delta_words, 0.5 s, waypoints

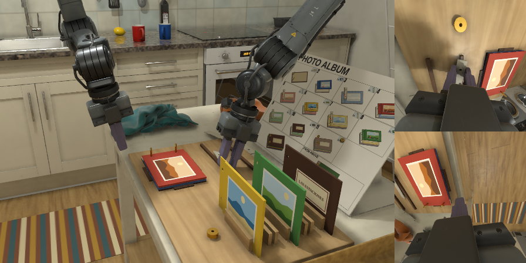R -184 377 797, 19 98 7, -91 21 -36, 0. L 80 432 809, -26 96 -10, -94 -28 -19, 21. Base. Camera 1283, 0 40 92, 100 -1 0

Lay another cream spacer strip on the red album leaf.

R right 0 L left 54 up 39 away 14 tipnear 2 cw 22 tipright 5 close 21 B500500500
